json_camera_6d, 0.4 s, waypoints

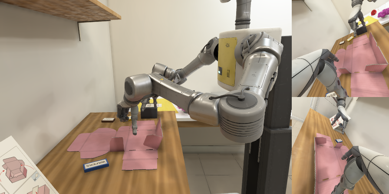R 21 60 1174, 0 98 20, -66 15 -74, 74, tips 9 -11 133, 16 111 135, 6 47 80, -11 44 71. L -69 120 878, 0 94 33, 48 29 -82, 82, tips 8 14 132, 17 -116 133, 6 -51 93, -12 -48 89. Base. Camera 489, -5 -97 -25
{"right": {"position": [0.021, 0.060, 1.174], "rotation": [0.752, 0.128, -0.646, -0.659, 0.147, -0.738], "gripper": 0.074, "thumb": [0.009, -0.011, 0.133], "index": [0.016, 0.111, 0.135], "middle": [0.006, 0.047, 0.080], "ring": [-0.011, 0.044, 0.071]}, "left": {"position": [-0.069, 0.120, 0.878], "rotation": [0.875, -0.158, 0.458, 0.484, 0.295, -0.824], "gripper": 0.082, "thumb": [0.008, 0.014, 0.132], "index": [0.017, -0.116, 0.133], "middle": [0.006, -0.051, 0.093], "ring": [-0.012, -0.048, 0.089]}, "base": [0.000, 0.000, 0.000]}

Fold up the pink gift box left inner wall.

{"right": {"position": [0.021, 0.060, 1.174], "rotation": [0.752, 0.128, -0.646, -0.659, 0.147, -0.738], "gripper": 0.073, "thumb": [0.009, -0.010, 0.133], "index": [0.016, 0.111, 0.135], "middle": [0.006, 0.047, 0.081], "ring": [-0.011, 0.044, 0.071]}, "left": {"position": [-0.069, 0.120, 0.879], "rotation": [0.874, -0.157, 0.460, 0.486, 0.297, -0.822], "gripper": 0.074, "thumb": [0.009, 0.009, 0.133], "index": [0.016, -0.111, 0.135], "middle": [0.007, -0.047, 0.081], "ring": [-0.011, -0.043, 0.072]}, "base": [0.000, 0.000, -0.001]}
